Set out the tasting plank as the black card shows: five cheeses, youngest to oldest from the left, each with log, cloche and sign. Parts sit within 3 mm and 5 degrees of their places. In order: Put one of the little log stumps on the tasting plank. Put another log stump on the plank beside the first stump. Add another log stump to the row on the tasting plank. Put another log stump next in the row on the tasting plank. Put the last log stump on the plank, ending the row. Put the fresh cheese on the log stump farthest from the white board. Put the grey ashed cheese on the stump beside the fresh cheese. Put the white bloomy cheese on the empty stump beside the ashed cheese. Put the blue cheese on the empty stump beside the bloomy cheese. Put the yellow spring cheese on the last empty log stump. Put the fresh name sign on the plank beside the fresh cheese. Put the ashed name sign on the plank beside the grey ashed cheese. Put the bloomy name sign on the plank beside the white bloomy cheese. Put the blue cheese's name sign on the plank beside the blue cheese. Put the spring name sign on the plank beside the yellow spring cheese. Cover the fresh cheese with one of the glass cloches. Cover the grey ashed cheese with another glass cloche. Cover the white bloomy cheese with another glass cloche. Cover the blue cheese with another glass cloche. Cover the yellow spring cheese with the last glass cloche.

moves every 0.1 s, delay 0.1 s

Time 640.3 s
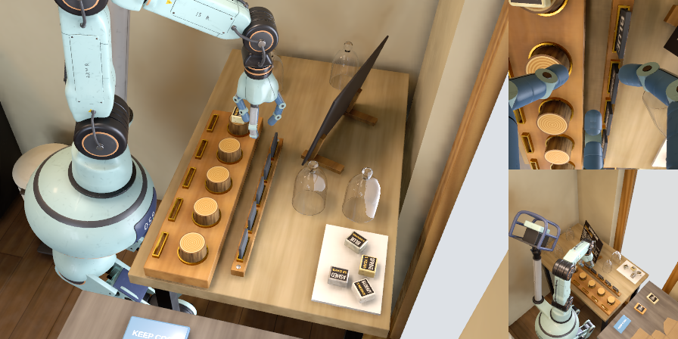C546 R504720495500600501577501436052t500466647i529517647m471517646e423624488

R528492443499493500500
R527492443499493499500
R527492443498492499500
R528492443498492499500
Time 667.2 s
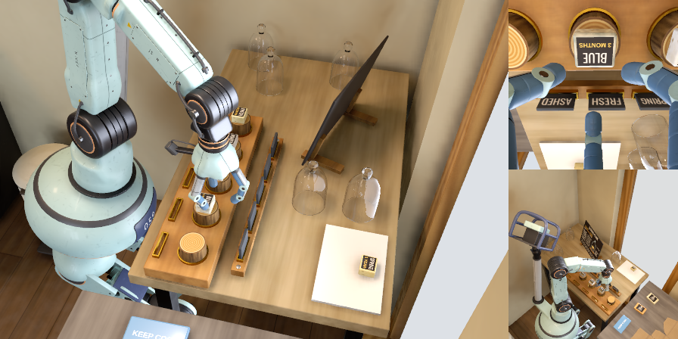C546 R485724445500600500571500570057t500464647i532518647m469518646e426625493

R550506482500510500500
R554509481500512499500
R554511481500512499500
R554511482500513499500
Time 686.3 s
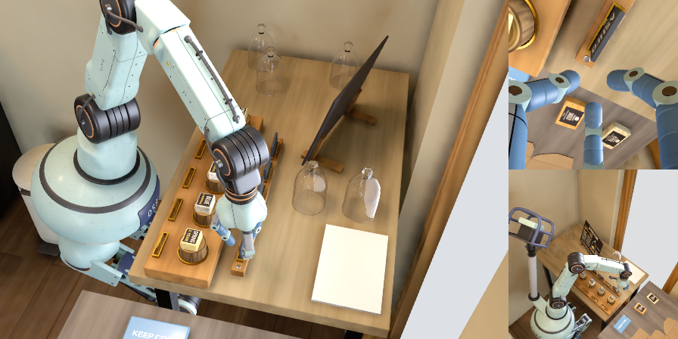C546 R494729420500600500597500476029t500478647i520511646m480511646e446632483

B495535500
B495535500
B494535500
B494534499
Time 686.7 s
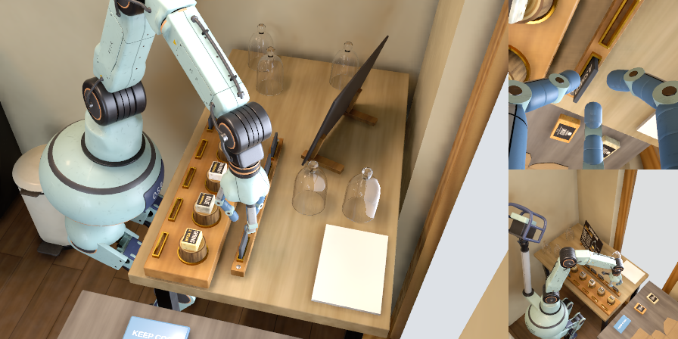C546 R496728436500600500597500476029t500478647i520511646m480511646e447632498

B495533499
B496530500
B496525500
B496521500
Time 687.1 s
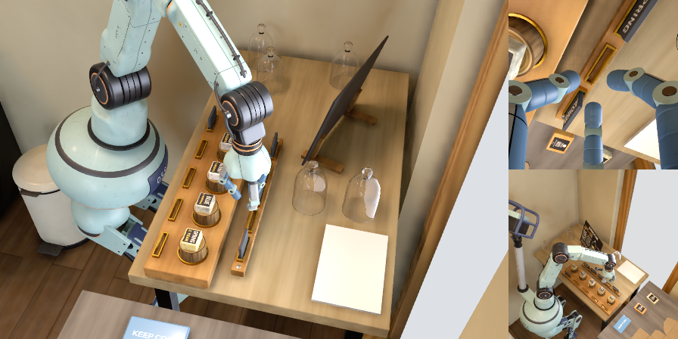C546 R497728451500600500597500476029t500478647i520511646m480511646e449632515

B497516500
B498512500
B500506500
hold
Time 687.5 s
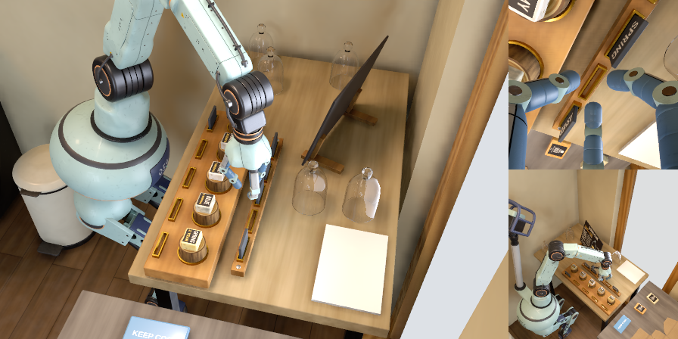C546 R497728457500600500597500476029t500478647i520511646m480511646e449632521

hold
hold
hold
hold
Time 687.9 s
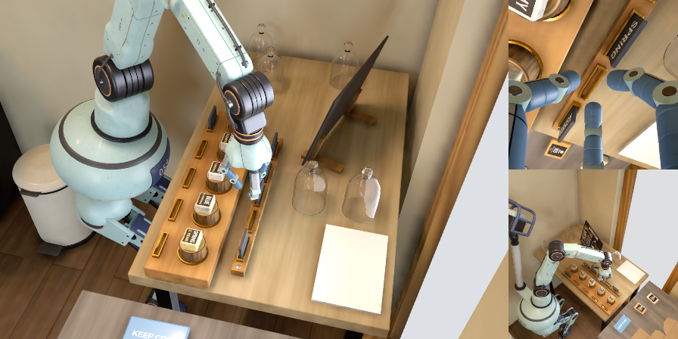C546 R497728456500600500597500476029t500478647i520511646m480511646e449632521

hold
R499500490
R499500479
R498501467500500501500
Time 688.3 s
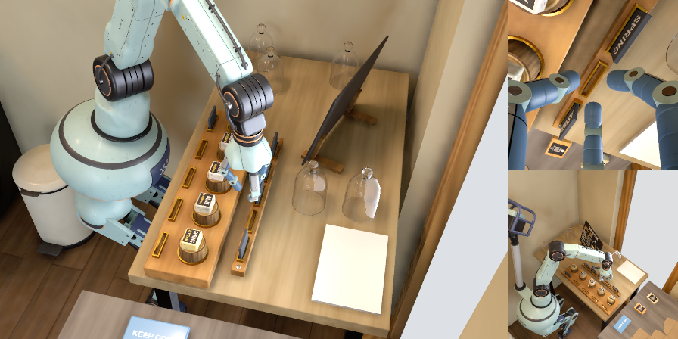C546 R497728453500600500597500476029t500478647i520511646m480511646e450633520

R497501459500500502500
R498502456500500502500
R498503457
R498507467500501501500
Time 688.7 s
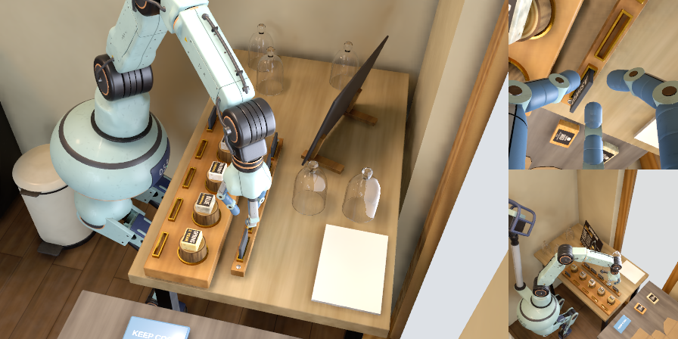C546 R496729435497600501597503476029t500478647i520511646m480511646e454639508

R498509480
R499507490
hold
hold
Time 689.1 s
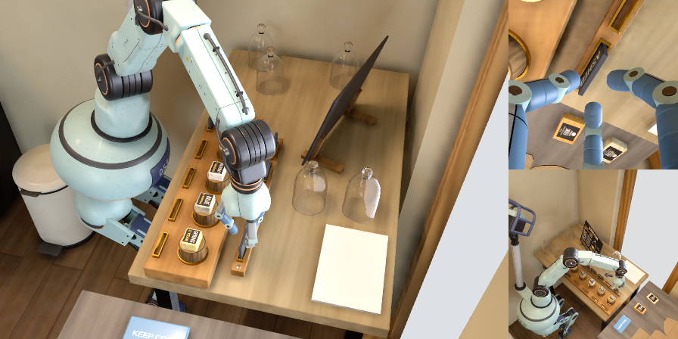C546 R495732428497600501597504475029t500478647i520511646m480511646e457644500

hold
R501506500500499500500
R502513500
R501517500
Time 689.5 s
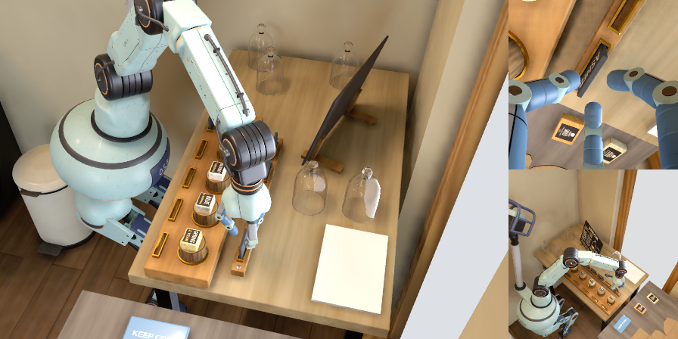C546 R496735428497600501597504476029t500478647i520511646m480511646e457645499

R500517500499500500500
R500513500
R500509500
hold
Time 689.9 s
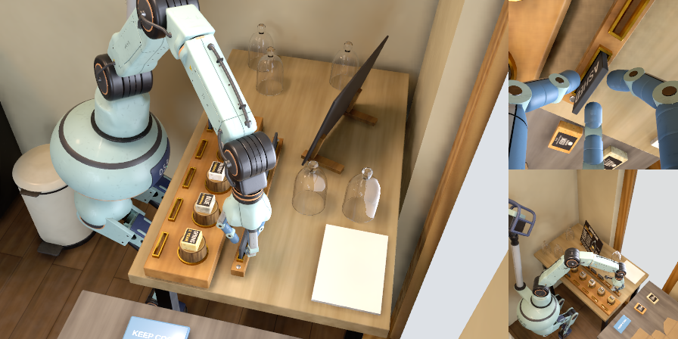C546 R496741428497600500597503476029t500478647i520511646m480511646e458646498

hold
R500500500
hold
Rt500506500i495497500m505497500
Rt500503500i498499500m502499500
Rt500505498i494496498m506497498
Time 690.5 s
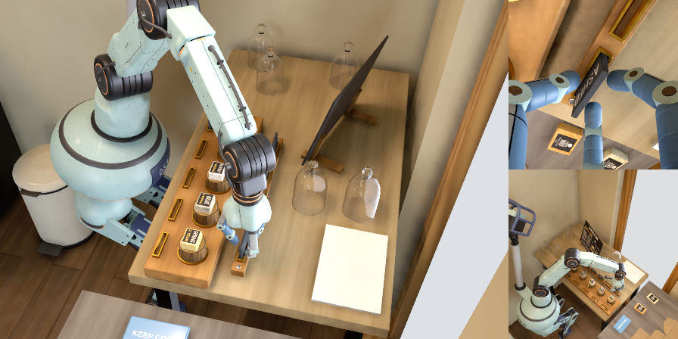C546 R496741428497600500597503476027t500479647i519511646m481511646e458646498

Rt500505500i496497500m504498500
hold
Ri497499501m502498501
Rt500503500i496498500m503498500
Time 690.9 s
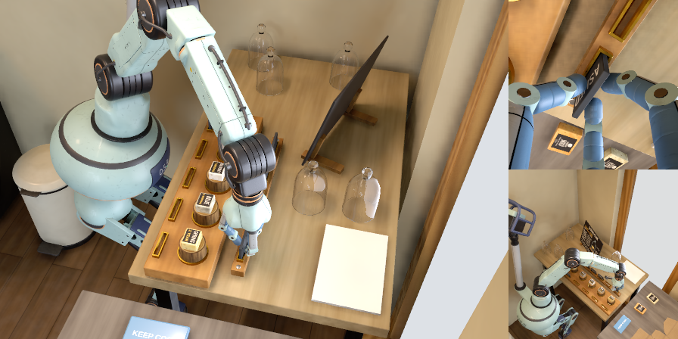C546 R496741428497600500597503476015t500486647i514508646m486508646e458646498

Rt500501499i498499499m501499499
Rt500505498i495497497m505497497
Rt500508496i491495495m509495495
R500498500t500509496i491494495m509495495
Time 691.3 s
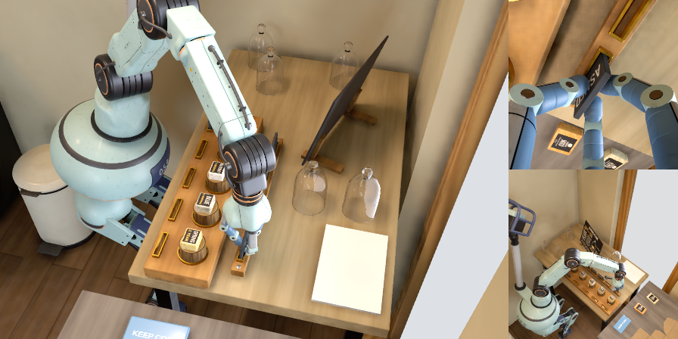C546 R496741428497600500597503476009t500487646i510507645m489507645e458646498

R500491500m507495496
R500483500
R499474503
R497469507
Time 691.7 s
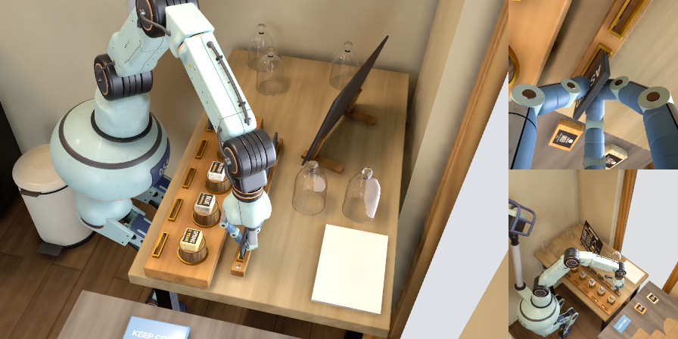C546 R496736428497600500597503476004t500488646i507506644m493506644e457644500

R495469514
R493472520
R491477526
R489482532499500501500
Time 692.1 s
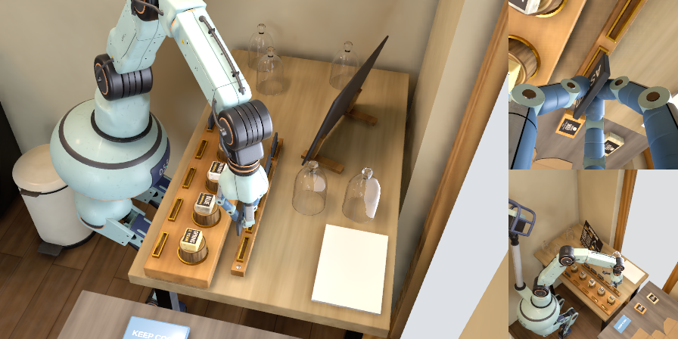C546 R493723435497600500597503476004t500488646i507506644m493506644e452637509

R486487539
R483492545499500501500
R482496549499500501500
R481498553499500501500
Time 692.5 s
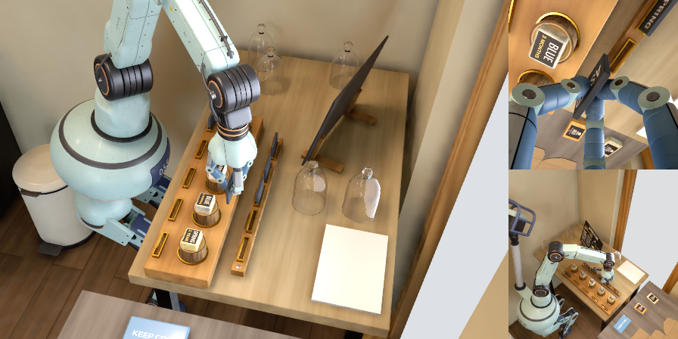C546 R488718450496600498597503476004t500488646i507506644m493506644e446631522

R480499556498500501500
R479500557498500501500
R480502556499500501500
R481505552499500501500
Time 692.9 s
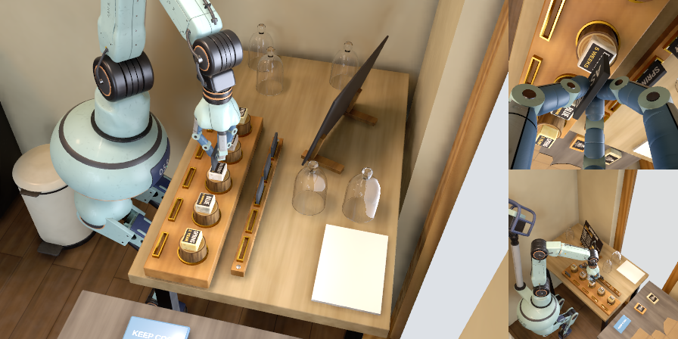C546 R479718474495600494597503476004t500488646i507506644m493506644e432625543

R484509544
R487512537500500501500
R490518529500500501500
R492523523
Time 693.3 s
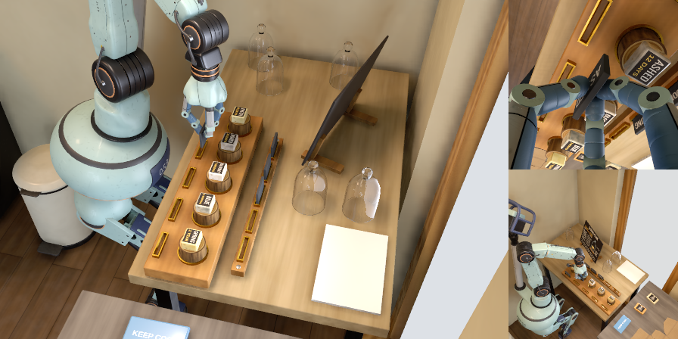C546 R472721494495599491597503476004t500488646i507506644m493506644e417625555

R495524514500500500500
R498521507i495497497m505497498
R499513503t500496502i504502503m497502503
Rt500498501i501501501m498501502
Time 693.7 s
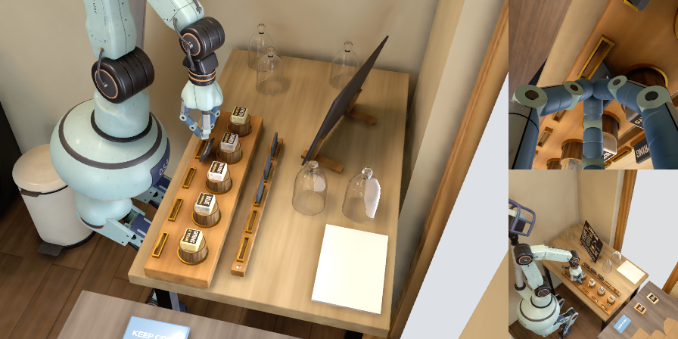C546 R469731501494599491597503476000t500492644i506504643m493504643e415624554

R500500500t500503499i497498499m503499499
R500500500t500498501i502501501m497502501
R500500499t500492502i507504502m493504502
R501500497501499499500t500481503i519511503m481511503
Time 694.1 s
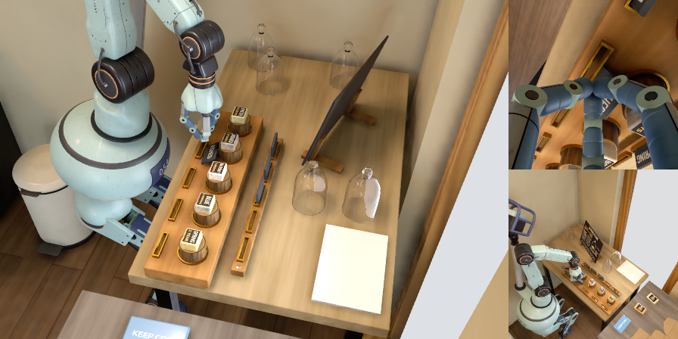C546 R469732501494599491597503476007t500488646i509505645m490506645e415624554

R502499494503498499500t500472501i528516501m473516501
R503499492503497498500t500476500i526515500m475514500
R504499492503497498500t500482499
R503499492504497498500
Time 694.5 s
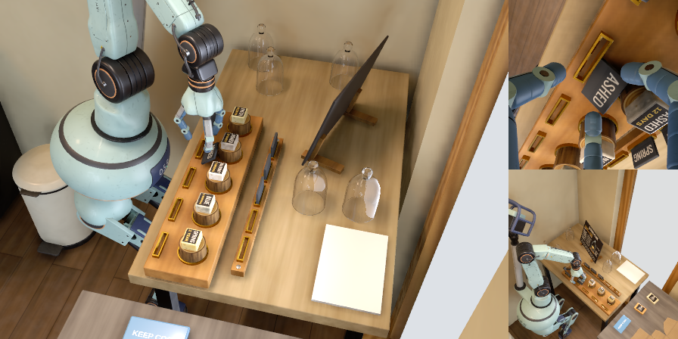C546 R470732499497600495598502479064t500461647i535520647m465520647e418624554

R503499492504497498500
R503499493503497498500
R502499495502498499500
R501500497501499500500
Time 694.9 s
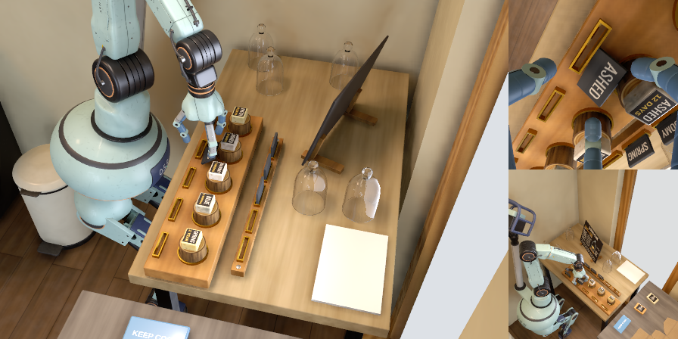C546 R472732496500600500599500484075t500455647i540523647m460522647e422624552

hold
hold
hold
R500505500500499499500t500502500i498499500m502499500
R499510500t500506499i494496499m507497499
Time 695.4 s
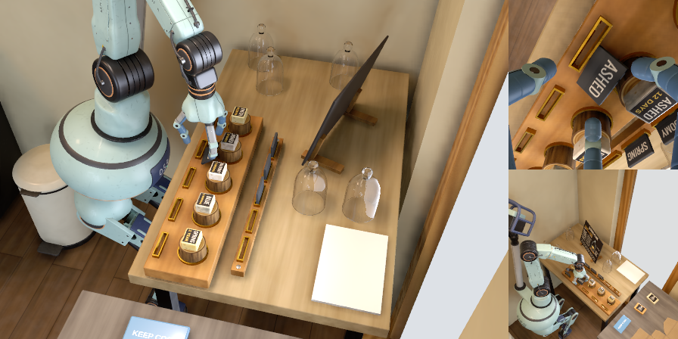C546 R472732495500600501599501484075t500455647i540523647m460523647e423624552

R499512500t500503500i497498500m503499500
R500512501t500499500i500500501m500501500
R500509500i502501500m497501500
R500505500m498501500
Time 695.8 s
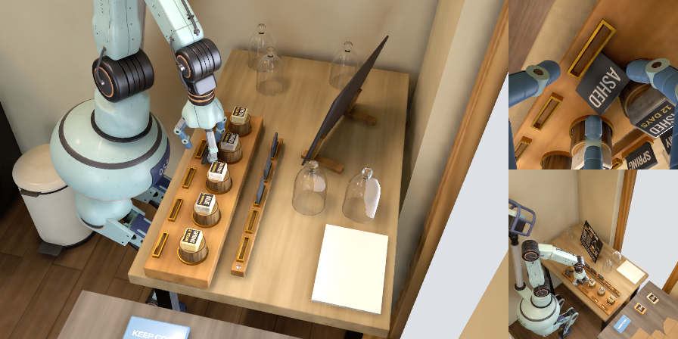C546 R472737495500600501599500485068t500458647i537521647m464521646e425624550

R500502500
R500501500
hold
hold
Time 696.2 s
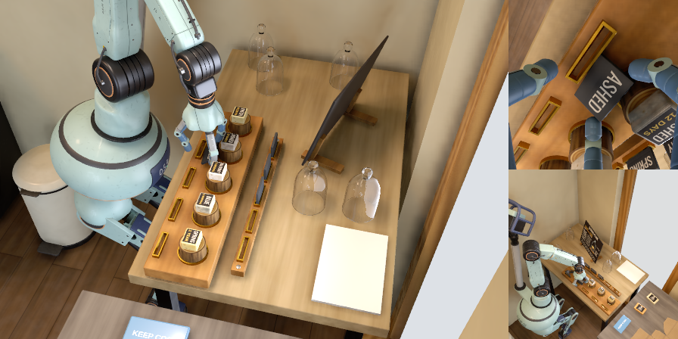C546 R472738495500600501599500485072t500456647i538522646m462522646e426624549

Rt500506500i495497500m505497500
Rt500512500i490494500m510494500
Rt500512500i490494500m510494500
Rt500502500i499500500m501500500
Rt500499499i495498499m505498499
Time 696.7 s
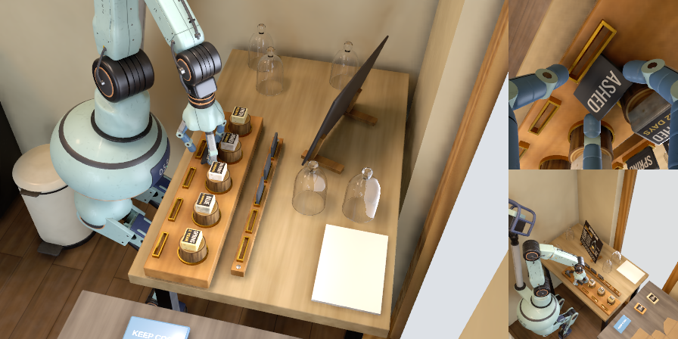C546 R472738495500600501599500485058t500468647i534519647m466518647e426624549

Rt500500499i493497498m507497498
hold
hold
hold
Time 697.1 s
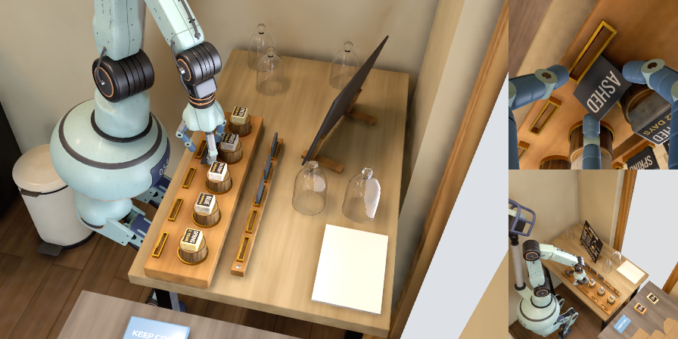C546 R472738495500600501599500485057t500467646i534518646m466517647e426624549

hold
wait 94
R499499500
R498498500
R497497501500501500500
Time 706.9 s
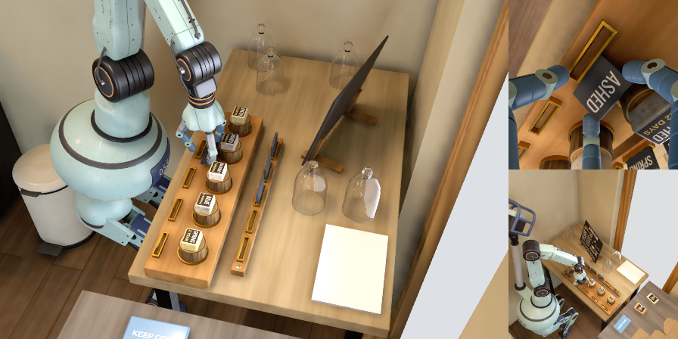C546 R471738495500600501599500485057t500467646i534518646m466517646e425624549

R496496501500502500500
R495496501500502500500
R495497501500502500500
R494497501500502500500
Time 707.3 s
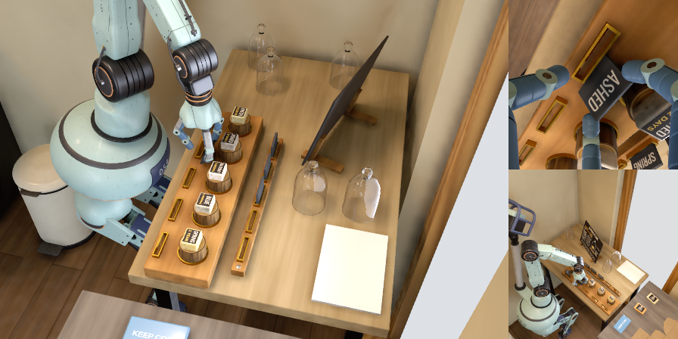C546 R469736496501600501598499483057t500467646i534518646m466517646e424624552

R493497501500502500500
R493498501500502501500
R494499501500502501500
R495499501500502500500
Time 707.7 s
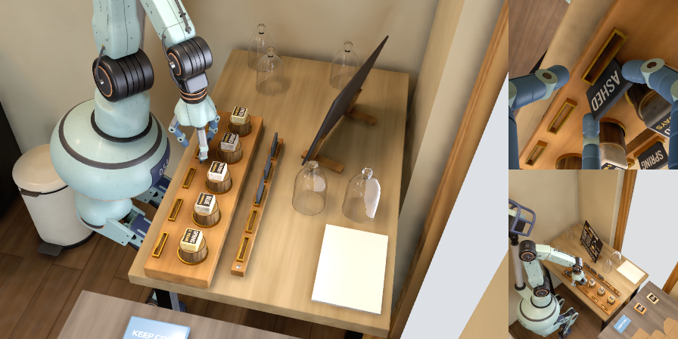C546 R467735496500600501598500480057t500467646i534518646m466517646e422625554

R495499501500502500500
R496500501
R498500501
hold
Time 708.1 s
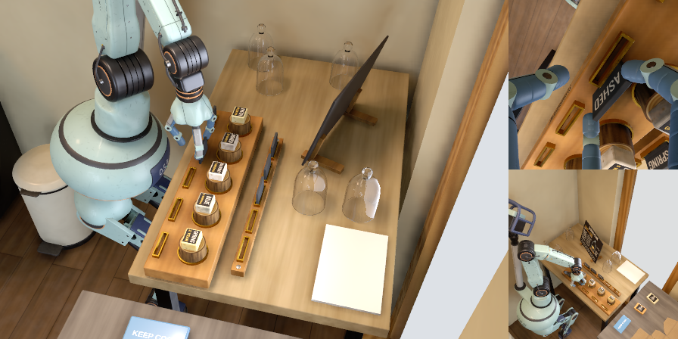C546 R465735497500600501597500477057t500467646i534517646m466517646e422625555

hold
hold
hold
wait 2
R500498500
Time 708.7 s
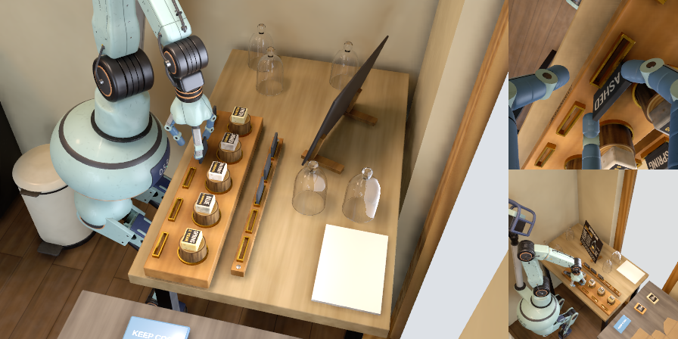C546 R465735497500600501597500477057t500467646i534517646m466517646e422625555

R500496500
R500494501499500500500
R500493503498500500500
R499493506497500501500
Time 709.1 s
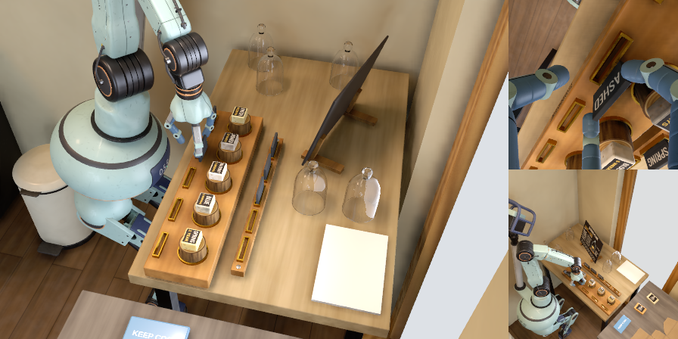C546 R465732497500600499597500477057t500467646i534517646m466517646e419625557

R498495508496500502500
R498497510495500502500
R498499510496500502500
R499500509497500502500
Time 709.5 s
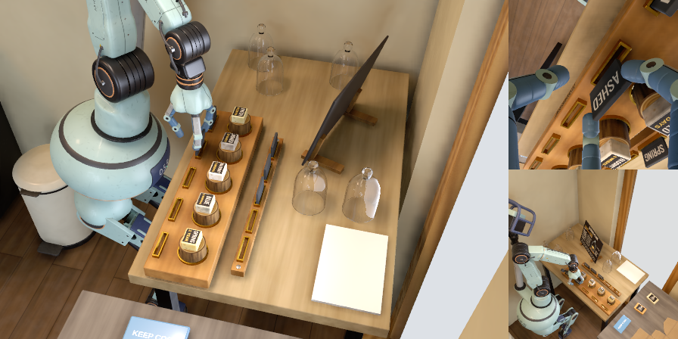C546 R464731501498600493597501477057t500467646i534517646m466517646e414625560

R499500506498500501500
R500500503
hold
R500500500
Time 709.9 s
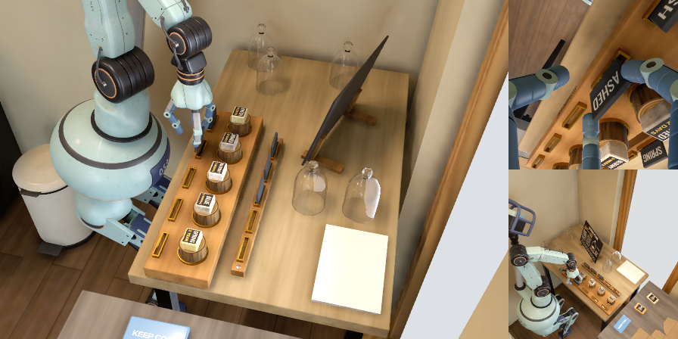C546 R464731503496599490597501477057t500467646i534517646m466517646e410626560

hold
hold
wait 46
R500501501498500497500
R501502501497499495500
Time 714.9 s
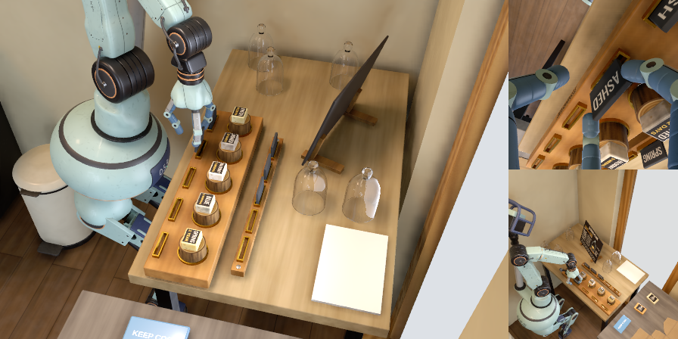C546 R464731503497599490597501477057t500467646i534517646m466517646e410626560

R501502501498499495500
R501502500499499496500
R500504500
R500506501500500499500
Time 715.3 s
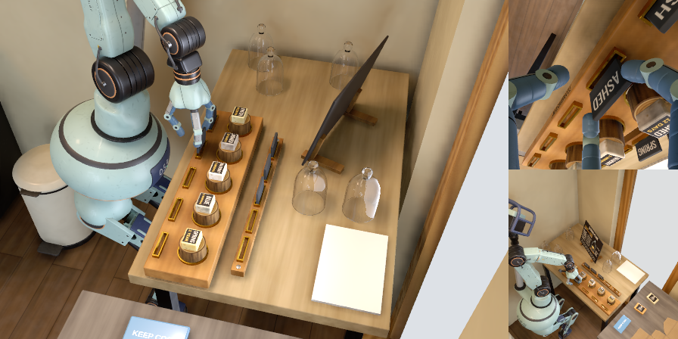C546 R464732503504599487598494479057t500467646i534517646m466517646e407626563

R501504501
R500502502
R499503500503500499500
R500504497507500498500
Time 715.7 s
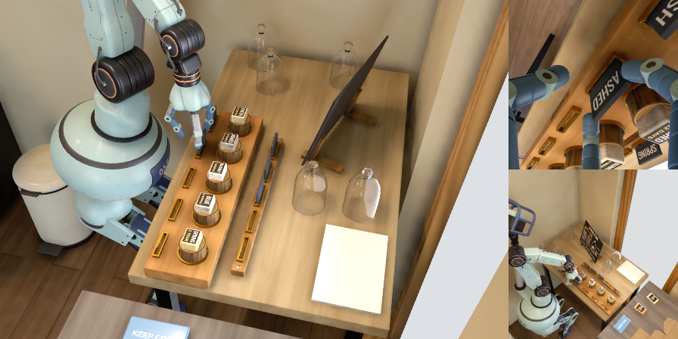C546 R464734503505599489597493479057t500467646i534517646m466517646e409626562

R500505496507500498500
R500504496505500499500
R500502498503500499500
hold
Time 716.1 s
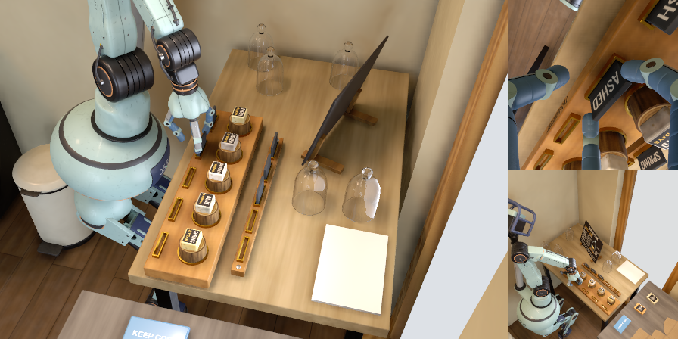C546 R464736502507600497597493478056t500467646i534517646m466516646e414626561

hold
hold
hold
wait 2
R499500500t500499500i494500499m506500499
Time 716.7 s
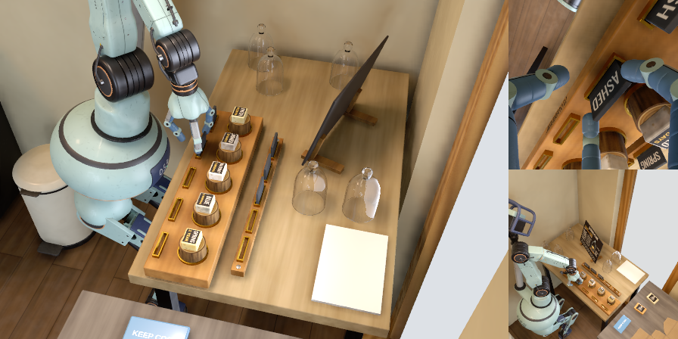C546 R464736502507600497597493478056t500467646i534517646m466516646e415626561

R498500501t500496500i498502499m503502499
R498500501t500492501i502504500m499504500
Rt500492500i503504500m498504500
R500499500t500494501i502503501m498503501
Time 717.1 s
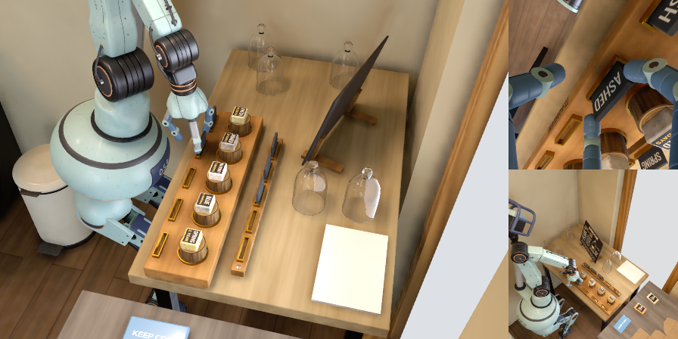C546 R464736503507600497597493478065t500460646i536520646m465520646e415626562

R500497500t500497500m498502500
R500493500500500502500m499501500
R500490500501501503500
R502488499501501503500
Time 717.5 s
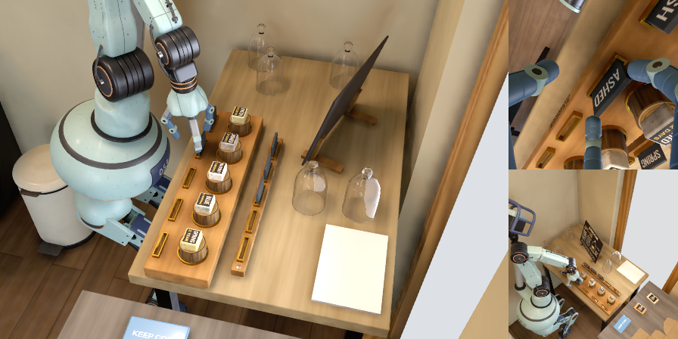C546 R464733503505600498597495477070t500457646i537522647m463521647e414626562

R503487499501501503500
R503489500502501503500
R503492499501501503500
R502496499
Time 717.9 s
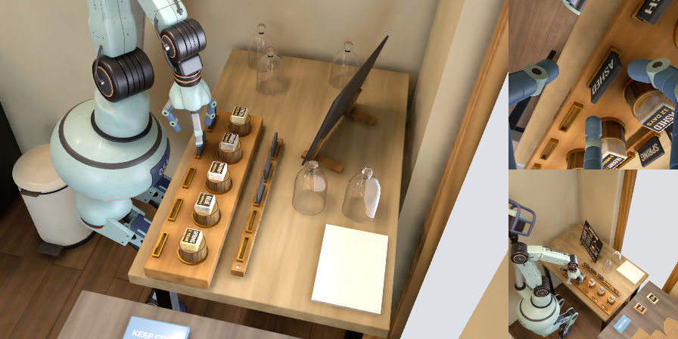C546 R465728502500600499597500476070t500457646i537522647m463521647e414626561

hold
hold
hold
R508495497t500509500i491495500m508495500
